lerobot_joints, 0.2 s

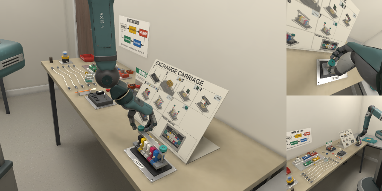R joints 77 56 120 -33 11, 194 -469 99, 12 0 -99, 8 -100 1, 28, tips 15 25 124, 25 67 125, 6 68 124. Torso joints 836. Base. Camera -479 -528 541, 90 8 -42, 12 -99 7
{"j1.pos": 76.6, "j2.pos": 55.8, "j3.pos": 119.7, "j4.pos": -33.5, "j5.pos": 11.3, "grip.pos": 29, "thumb_x.pos": 15.3, "thumb_y.pos": 24.8, "thumb_z.pos": 124.0, "index_x.pos": 24.7, "index_y.pos": 67.5, "index_z.pos": 124.9, "middle_x.pos": 6.2, "middle_y.pos": 67.9, "middle_z.pos": 123.5, "t1.pos": 835.5, "forward.pos": 0.0, "left.pos": 0.0, "turn_left.pos": 0.0}

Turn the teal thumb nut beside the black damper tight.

{"j1.pos": 75.4, "j2.pos": 55.3, "j3.pos": 119.0, "j4.pos": -31.7, "j5.pos": -3.2, "grip.pos": 36, "thumb_x.pos": 15.3, "thumb_y.pos": 22.9, "thumb_z.pos": 124.5, "index_x.pos": 24.2, "index_y.pos": 70.8, "index_z.pos": 125.0, "middle_x.pos": 6.2, "middle_y.pos": 72.3, "middle_z.pos": 124.8, "t1.pos": 835.5, "forward.pos": 0.0, "left.pos": 0.0, "turn_left.pos": 0.0}
